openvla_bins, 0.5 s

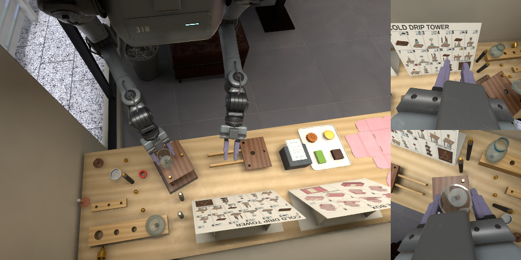R -126 111 913, 31 73 61, -79 55 -26, 62. L 133 101 845, -7 98 19, -99 -9 9, 26. Base. Camera 1164, 0 -43 -90

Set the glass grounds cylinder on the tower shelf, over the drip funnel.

134 126 150 129 126 126 128 128 128 128 128 128 128 72 128 128 128
